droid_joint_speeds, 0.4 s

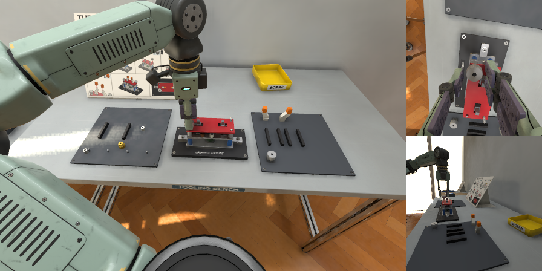R joints -71 113 70 115 60 96 -145, 618 44 975, 0 0 -100, 100 10 0, 33. Torso joints 591. Base. Camera 235 1 1320, 68 1 -73, 1 -100 0

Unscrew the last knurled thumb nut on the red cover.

[0.11, -0.27, -0.16, 0.00, 0.16, 0.26, 2.10, 0.72, 0.000, 0.000, 0.000, 0.000]
